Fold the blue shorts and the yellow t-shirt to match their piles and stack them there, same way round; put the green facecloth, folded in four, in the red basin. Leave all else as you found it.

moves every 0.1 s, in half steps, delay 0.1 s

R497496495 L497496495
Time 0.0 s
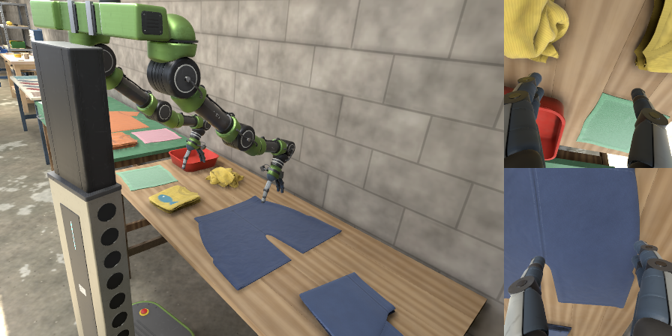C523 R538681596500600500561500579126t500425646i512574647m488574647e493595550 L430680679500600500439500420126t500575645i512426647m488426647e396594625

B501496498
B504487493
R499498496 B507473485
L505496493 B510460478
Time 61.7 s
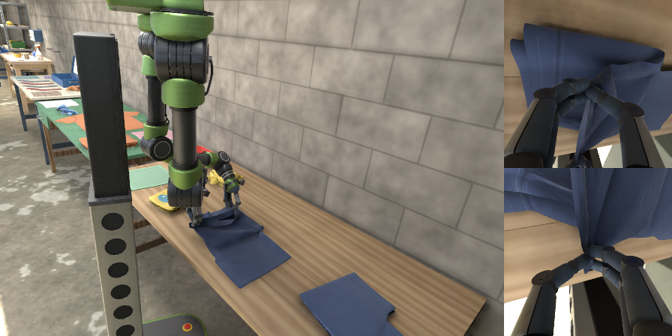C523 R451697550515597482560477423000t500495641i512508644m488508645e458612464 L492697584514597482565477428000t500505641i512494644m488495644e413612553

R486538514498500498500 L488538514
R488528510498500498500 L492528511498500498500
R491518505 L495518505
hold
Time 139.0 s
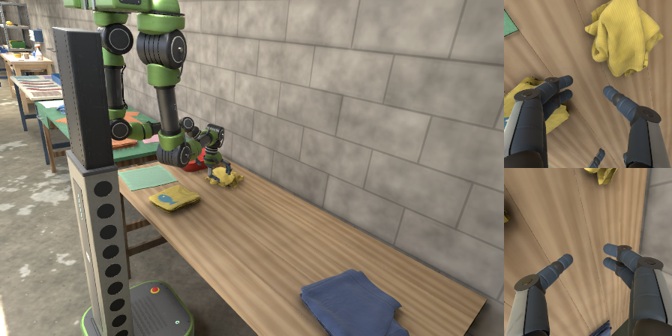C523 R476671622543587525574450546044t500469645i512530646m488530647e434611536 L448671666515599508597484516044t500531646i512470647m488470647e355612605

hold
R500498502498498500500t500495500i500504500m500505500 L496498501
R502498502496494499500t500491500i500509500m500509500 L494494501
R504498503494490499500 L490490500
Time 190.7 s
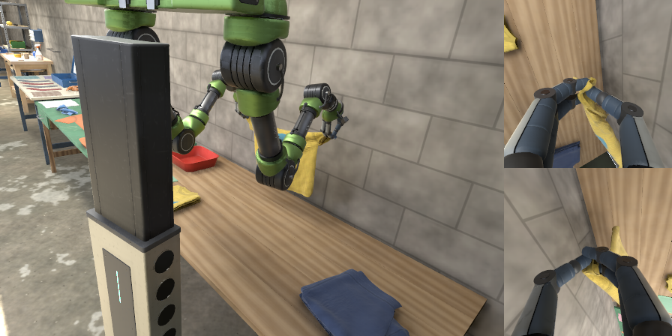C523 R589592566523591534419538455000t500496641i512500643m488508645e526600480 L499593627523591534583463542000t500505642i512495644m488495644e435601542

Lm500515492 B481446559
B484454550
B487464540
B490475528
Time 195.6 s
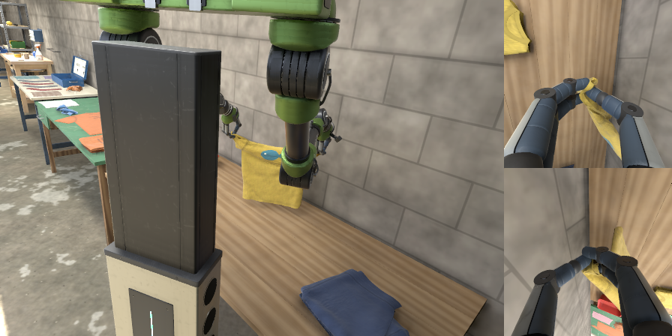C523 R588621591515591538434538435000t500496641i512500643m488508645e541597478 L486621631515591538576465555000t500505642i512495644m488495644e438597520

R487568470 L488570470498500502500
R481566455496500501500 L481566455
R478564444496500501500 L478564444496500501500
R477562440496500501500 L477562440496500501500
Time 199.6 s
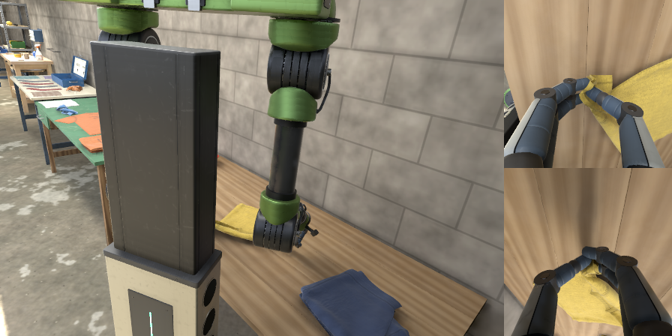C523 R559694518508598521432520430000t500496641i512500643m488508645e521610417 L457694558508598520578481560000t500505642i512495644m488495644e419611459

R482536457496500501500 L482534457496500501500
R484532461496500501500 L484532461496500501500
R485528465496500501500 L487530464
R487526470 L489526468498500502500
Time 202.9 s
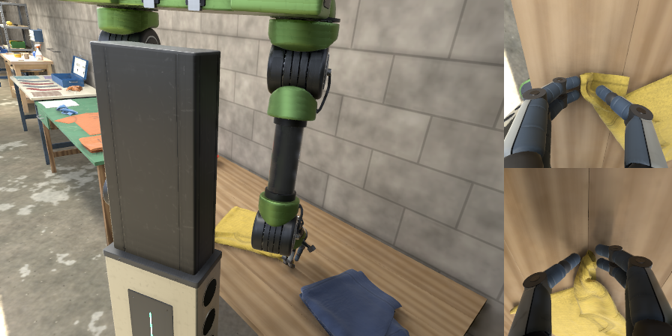C523 R555704505504599510431510428023t500480645i512519646m488520646e520610413 L451704546503599510579491561023t500520645i512480646m488481646e419610455

R503482492 L495480495500510502500
R503478492498500502500 L495476495498512502500t500501501
R503474492 L495474495498514502500
R501472492498500502500 L495472495498516502500i500500499
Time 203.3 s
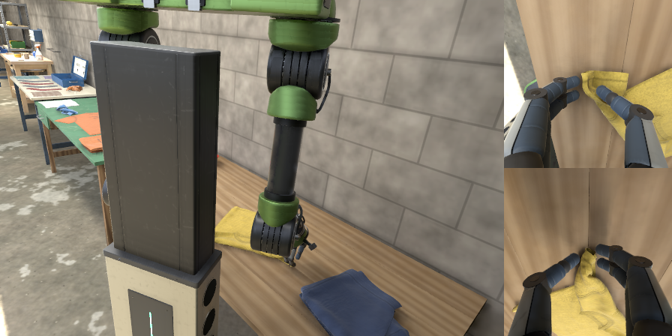C523 R555701504504600509431509428024t500479645i512519647m488520647e520609412 L451701545503600509582492557024t500521645i512480647m488480646e419610454

R501472494 L495472495498518502500
R501472494498500502500 L494472497498522502500
R501474496498500502500 L496474497498524502500
R500480498 L498480498498528502500
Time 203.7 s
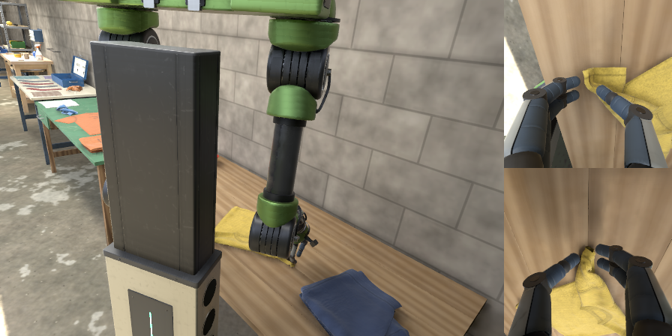C523 R556697503503600508431508428024t500479645i512520647m488520647e519609410 L450697544503600508587494548023t500521646i512480646m488480646e419610453

R500488500496500499500 L500486498497530504500
R497492504 L504492501499532504500
R495494509496500501500 L508494501499534504500
R490496515 L512496502498538502500
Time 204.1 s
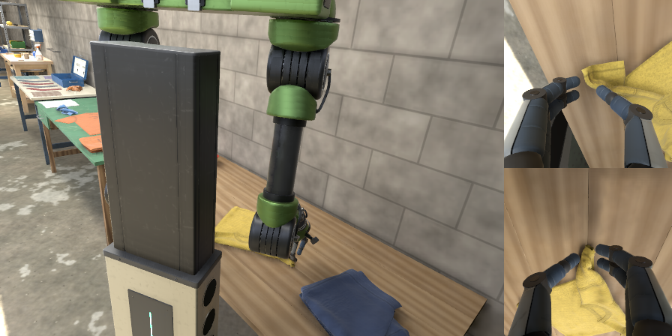C523 R556695503503600506431506428024t500479645i512520647m488520647e519609410 L450695544502600506594496534023t500521646i512480646m488480646e420610454

R487496520498498502500 L518496503498540502500
R484498524 L522496503497544504500
R482496527498498502500 L526498504497546504500
R479498531 L528498504497548504500
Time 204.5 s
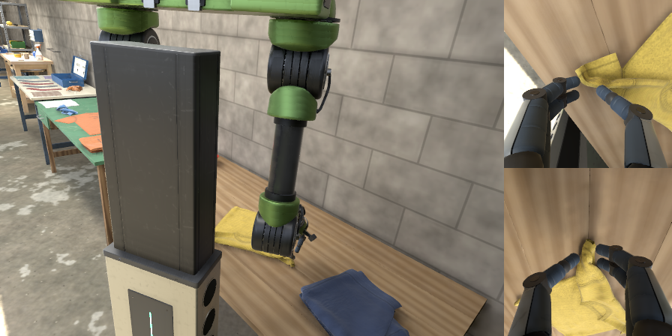C523 R554695506502600505432505427024t500479645i512520647m488520647e520609412 L453694545502600505599497513023t500521646i512480646m488480646e420611459

R479496533498498502500 L532496505498548502500
R476498537498498502500 L536496506498550502500
R474496538 L538496506498550502500
R471496542498498502500 L540498506498552502500
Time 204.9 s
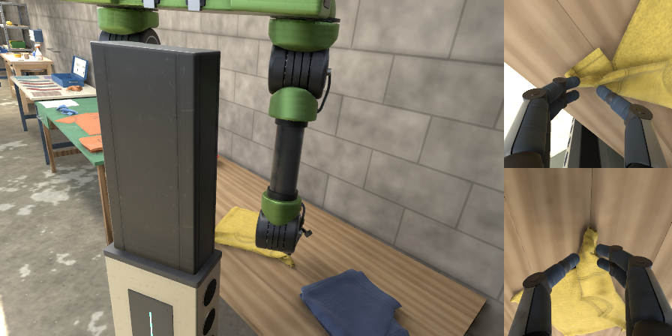C523 R550694512501600503432503427024t500479645i512520647m488520647e522610416 L458694546501600503599499488023t500521646i512480646m488480646e421611465

R471498542498498502500 L540498506498552502500
R471498544 L542498506498552502500
R471498542498498500500 L542496506498552502500
R471498542498496500500 L542496506498552502500
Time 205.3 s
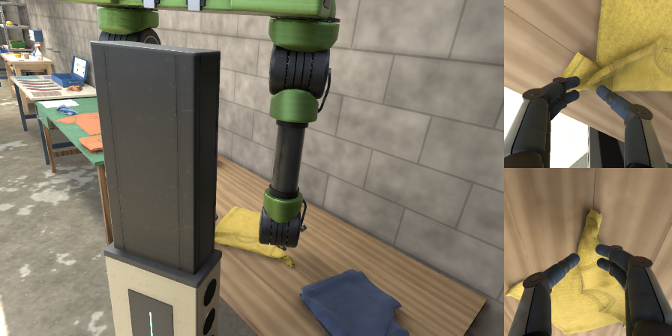C523 R546694519501600502433502426024t500479645i512520647m488520647e524611422 L464694547501600502592500461023t500521646i512480646m488480646e423611473

R471498542 L542496506498552502500
R471498540498498502500 L542498506498550502500
R472498538498498502500 L540498504498550502500
R472498536 L540498504498548500500
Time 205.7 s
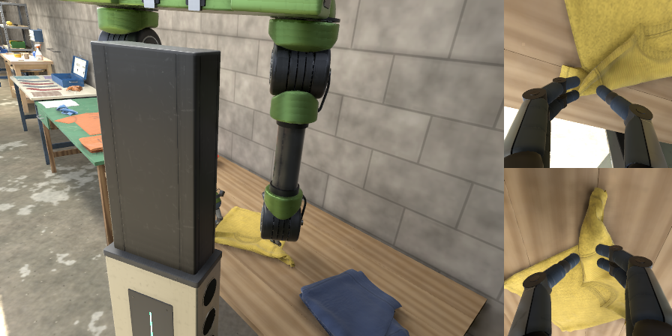C523 R542694525501600501434501425024t500479645i512520647m488520647e525611428 L470694548500600501578501437023t500521646i512480646m488480646e426611481

R474498534 L536498504500546500500
R477498531 L534498503500544500500
R480498527 L530498503500542500500
R482498522 L528498504500538500500
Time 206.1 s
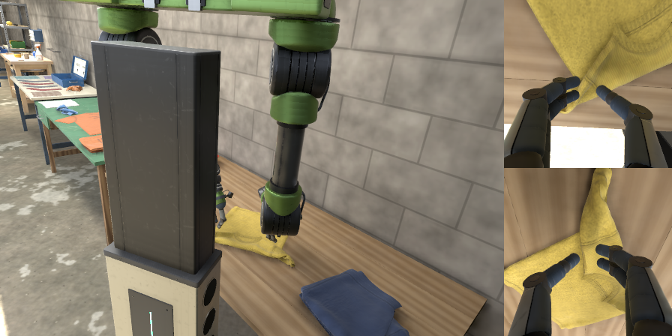C523 R538694531500600500434500424024t500479645i512520647m488520647e525611434 L476694549500600501560501420023t500521646i512480646m488480646e430610488

R483500518 L524500502498536500500
R485504516500498500500 L522504501498534500500
R488510512 L520510499500532500500
R490516511 L518514499500528500500
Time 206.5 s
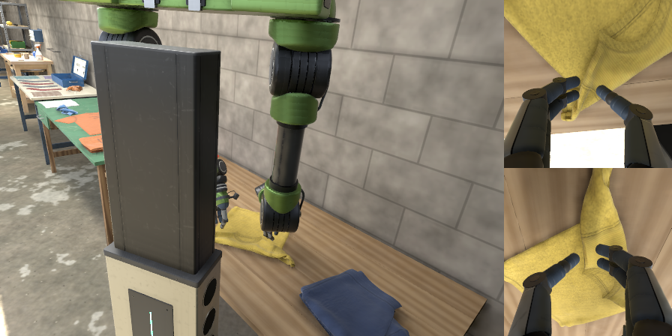C523 R536694534500600500435500424024t500479645i512520647m488520647e525611438 L480694550500600500544500410023t500521646i512480646m488480646e434608493

R491520509 L516518499500526500500
R491522507 L514520498500522500500
R493522505 L512522500500520500500
R493520505 L510520500500518500500
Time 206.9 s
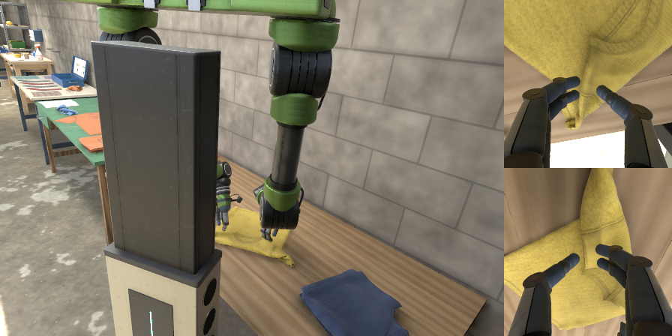C523 R534697535500600500435500424024t500479645i512520647m488520647e525611441 L482697550500600500531500405023t500521646i512480646m488480646e437607497

R495518503 L508518499500516500500
R495516503 L506516499500512500500
R496514501 L505514497500510500500
R498510502 L504510499500508500500
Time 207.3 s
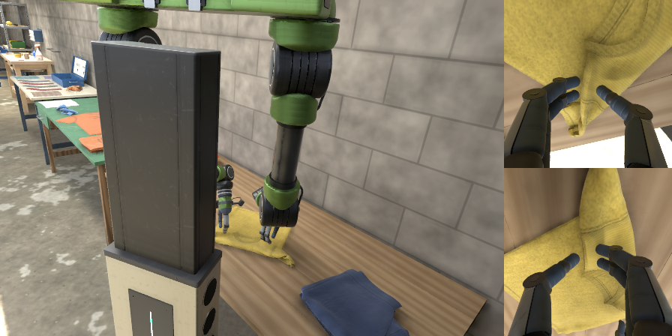C523 R533700536500600500435500424024t500479645i512520647m488520647e525611443 L484700550500600500523500403023t500521646i512480646m488480646e440605501

R498508500 L502506498
L502504498500504500500
hold
hold
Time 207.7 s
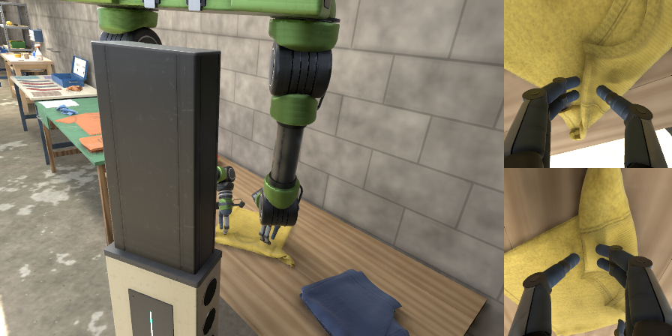C523 R533702536500600500435500424024t500479645i512520647m488520647e524611444 L484702550500600500520500402023t500521646i512480646m488480646e441604502

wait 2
R498506498 L498506498
R498516498 L498516498502500500500
R499522496 L498522500
R499524496 L498524500
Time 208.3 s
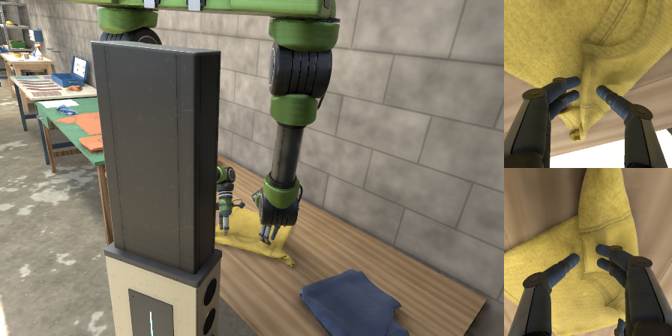C523 R533703536500600500435500424024t500479645i512520647m488520647e524611444 L484703550500600500520500402023t500521646i512480646m488480646e441604503

R498518498 L500518500
R498510498
hold
hold
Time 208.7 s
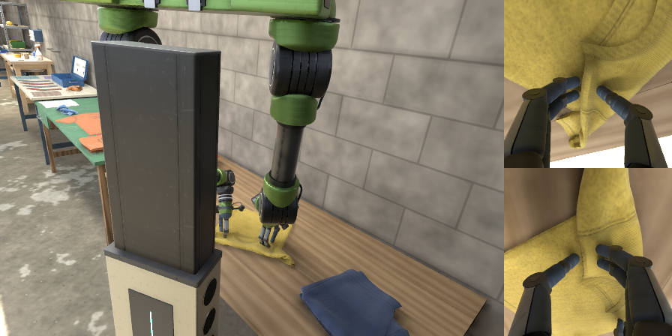C523 R533706536500600500435500424024t500479645i512520647m488520647e524610446 L484706550500600500520500402023t500521646i512480646m488480646e443603505

hold
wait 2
R500502498 L498500498
L498502498
R500504498 L498504498
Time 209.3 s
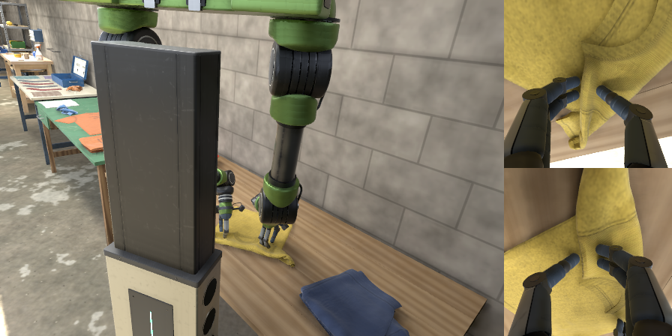C523 R533706536500600500435500424024t500479645i512519647m488520647e524610446 L484706550500600500520500402023t500521646i512480646m488480646e443603505

R498504498
R498504498 L500504498
R498504498t500501500i500499500m500499500 Li500499500
R500504500t500505499i500496499m500496499 L500502500t500495498i500503499m500503499
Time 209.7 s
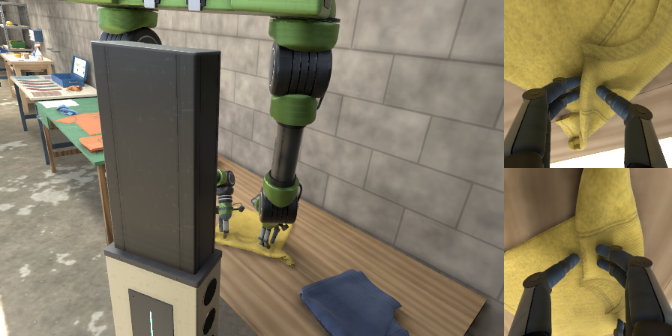C523 R533707536500600500435500424023t500479645i512519647m488520647e524610446 L484707550500600500520500402023t500521646i512480646m488480646e443603506

R502504500t500510497i500493498m500493498 Lt500489496i500507498m500507498
R504502503t500516494i500487496m500487496 L497500504t500482493i500513496m500513496
R504502503t500519491i500484494m500484494 L497500504t500477489i500518493m500518493
R504500503t500514493 L497500504t500481491i500516494m500516494
